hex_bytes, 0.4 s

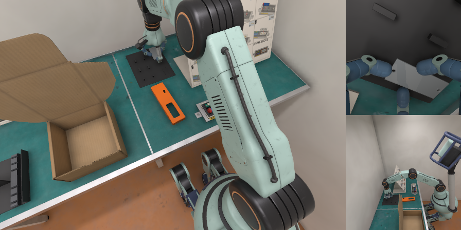R -79 541 591, 0 100 1, -38 -1 93, 37, tips 0 -25 132, 24 13 133, -24 13 133. Base. Head -25 63. Camera 547, 0 89 45, 100 0 0

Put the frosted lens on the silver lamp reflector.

8007FF6EB800800800C2F800800800800800800800800800800800800800800
